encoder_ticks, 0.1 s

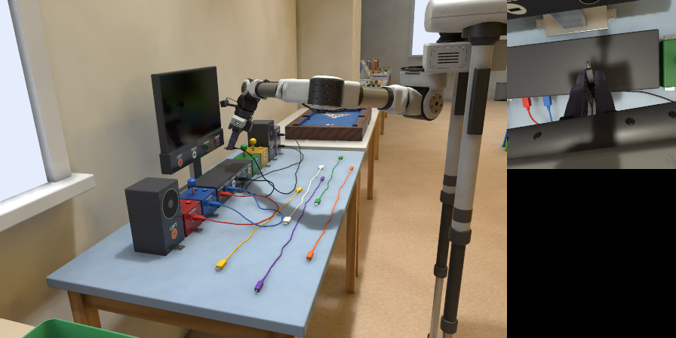R joints -50 100 92 92 -81 -72 -52, 880 46 164, 41 5 -91, 12 -99 0, 11. Torso joints 592. Base. Camera 301 1341 500, 34 -89 -29, -94 -34 -6
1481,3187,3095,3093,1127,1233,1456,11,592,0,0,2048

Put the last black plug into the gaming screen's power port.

1524,3162,3094,2993,1119,1259,1574,0,593,0,0,2048
